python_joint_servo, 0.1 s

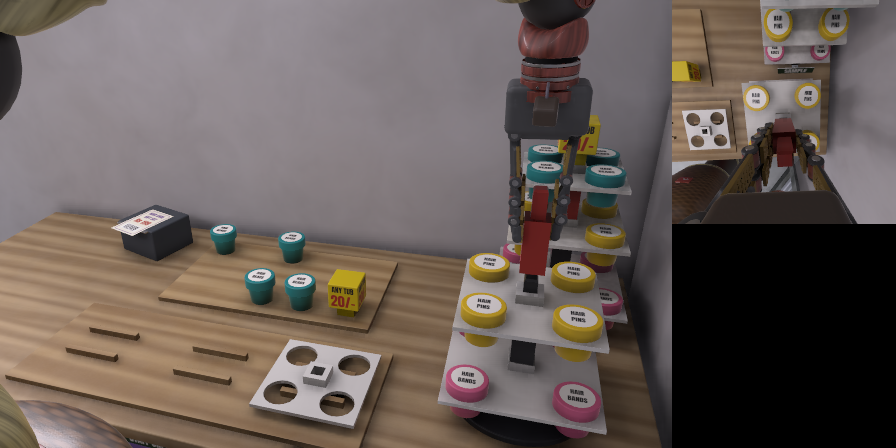R joints 36 24 20 69 -1 65 -45, 584 -408 291, 1 -3 -100, 16 -99 3, 31. Torso joints 259. Base. Camera -122 -487 618, 80 42 -43, 45 -89 -4
arm.servo_j([0.628, 0.428, 0.344, 1.199, -0.022, 1.143, -0.777])
arm.gripper.move(0.031)
torso.move(0.259)
base.move(0.000, 0.000, 0.000)

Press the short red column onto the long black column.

arm.servo_j([0.629, 0.432, 0.347, 1.199, -0.023, 1.135, -0.778])
arm.gripper.move(0.020)
